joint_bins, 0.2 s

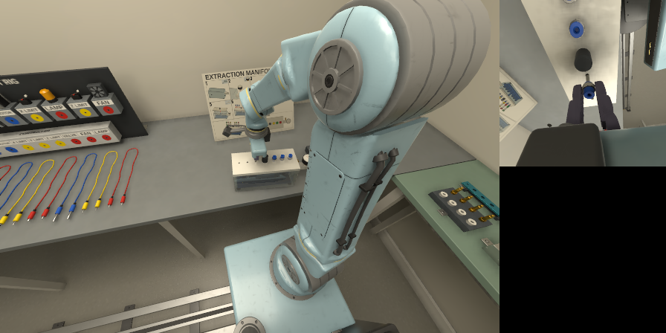R joints -12 6 -6 125 -15 57 88, 408 38 161, 0 0 -100, -99 14 0, 17. Torso joints 487. Base. Head -15 52. Camera 13 165 608, 60 -16 -79, -26 -97 0

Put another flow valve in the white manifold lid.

128 130 128 130 130 123 129 40 128 128 128 128 128 128
